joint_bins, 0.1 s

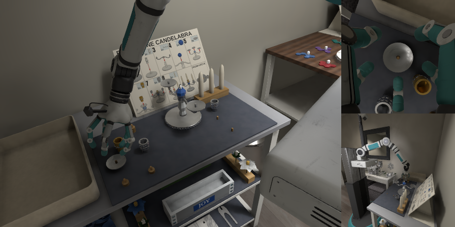R joints -10 61 82 46 45 22, 641 233 944, -6 51 -86, 66 -63 -41, 80, tips 0 -48 146, 46 -15 147, 28 39 147, -28 39 146, -46 -15 147. Torso joints 859. Base. Camera 85 414 1437, 63 -50 -59, -68 -73 -10

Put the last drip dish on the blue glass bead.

123 129 126 110 123 146 130 128 128 128 128 128 128 128 128 128 128 128 128 128 128 128 128 128 128 128
